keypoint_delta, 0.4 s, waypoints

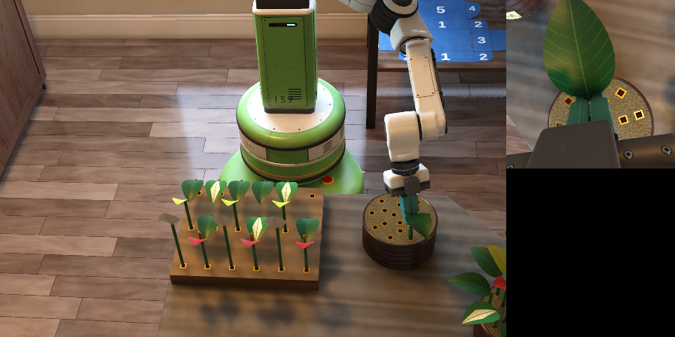R 259 1422 1230, 10 92 -39, -97 0 -23, 7. Base. Camera 2351, -6 71 71, 100 8 0

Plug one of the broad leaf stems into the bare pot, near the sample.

R501507500492500501505500504 B500500500
